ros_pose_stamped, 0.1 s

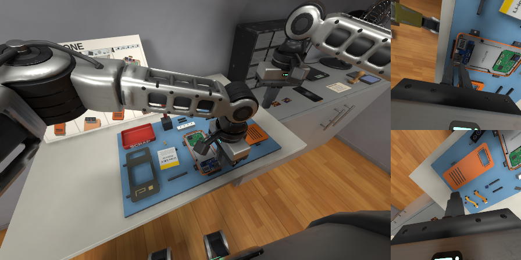R 407 -328 140, 0 0 -100, 24 97 0, 0. L 307 -153 41, 0 0 -100, 99 16 0, 14. Base. Head -15 47. Camera 117 -20 410, 65 -17 -74, -26 -97 0
right_pose: {position: {x: 0.4068, y: -0.3283, z: 0.1403}, orientation: {x: 0.120, y: 0.993, z: -0.001, w: 0.001}}
right_gripper: {position: 0.0000}
left_pose: {position: {x: 0.3073, y: -0.1531, z: 0.0410}, orientation: {x: 0.649, y: 0.761, z: -0.001, w: 0.001}}
left_gripper: {position: 0.0137}
base: {forward: 0.0000, left: 0.0000, turn_left: 0.000}
head: {pan: -0.260, tilt: 0.828}

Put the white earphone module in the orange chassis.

right_pose: {position: {x: 0.4067, y: -0.3285, z: 0.1400}, orientation: {x: 0.121, y: 0.993, z: -0.001, w: 0.001}}
right_gripper: {position: 0.0002}
left_pose: {position: {x: 0.3062, y: -0.1528, z: 0.0373}, orientation: {x: 0.649, y: 0.761, z: -0.001, w: 0.001}}
left_gripper: {position: 0.0123}
base: {forward: 0.0002, left: 0.0001, turn_left: 0.000}
head: {pan: -0.262, tilt: 0.828}
